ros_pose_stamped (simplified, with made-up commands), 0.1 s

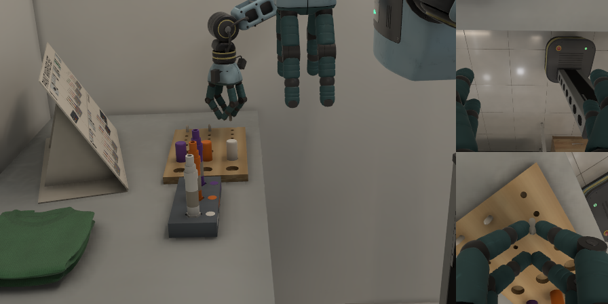R 409 -449 80, 1 0 -100, -84 54 0, 3, tips 19 -9 131, 19 10 131, -19 6 130, -19 -8 130. L 292 360 377, 0 0 -100, 0 -100 0, 112, tips 19 66 131, 19 -66 131, -19 -66 131, -19 66 131. Base. Camera 362 1048 560, 3 -93 -37, -100 -2 -4
right_pose: {position: {x: 0.4088, y: -0.4495, z: 0.0803}, orientation: {x: -0.481, y: 0.877, z: -0.001, w: 0.004}}
right_gripper: {position: 0.0035}
right_thumb: {thumb_x: 0.0188, thumb_y: -0.0093, thumb_z: 0.1309}
right_index: {index_x: 0.0186, index_y: 0.0104, index_z: 0.1308}
right_middle: {middle_x: -0.0186, middle_y: 0.0058, middle_z: 0.1297}
right_ring: {ring_x: -0.0186, ring_y: -0.0078, ring_z: 0.1297}
left_pose: {position: {x: 0.2923, y: 0.3597, z: 0.3773}, orientation: {x: -1.000, y: 0.000, z: 0.001, w: 0.001}}
left_gripper: {position: 0.1117}
left_thumb: {thumb_x: 0.0186, thumb_y: 0.0661, thumb_z: 0.1310}
left_index: {index_x: 0.0186, index_y: -0.0661, index_z: 0.1310}
left_middle: {middle_x: -0.0186, middle_y: -0.0661, middle_z: 0.1310}
left_ring: {ring_x: -0.0186, ring_y: 0.0661, ring_z: 0.1310}
base: {forward: 0.0000, left: 0.0000, turn_left: 0.000}

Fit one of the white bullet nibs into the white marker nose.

right_pose: {position: {x: 0.4167, y: -0.3925, z: 0.1081}, orientation: {x: -0.481, y: 0.876, z: 0.001, w: 0.003}}
right_gripper: {position: 0.0000}
right_thumb: {thumb_x: 0.0188, thumb_y: -0.0078, thumb_z: 0.1303}
right_index: {index_x: 0.0186, index_y: 0.0079, index_z: 0.1298}
right_middle: {middle_x: -0.0186, middle_y: 0.0068, middle_z: 0.1297}
right_ring: {ring_x: -0.0186, ring_y: -0.0078, ring_z: 0.1292}
left_pose: {position: {x: 0.2924, y: 0.3600, z: 0.3772}, orientation: {x: -1.000, y: 0.000, z: 0.001, w: 0.000}}
